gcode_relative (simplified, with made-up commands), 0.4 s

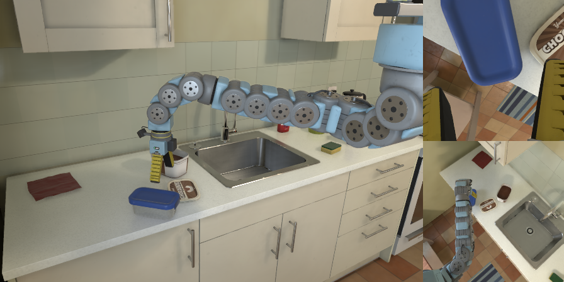R 634 -427 155, 1 0 -100, -56 -83 0, 92. Base. Camera 807 535 658, -31 -88 -37, -94 33 1

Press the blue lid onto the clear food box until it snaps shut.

M2
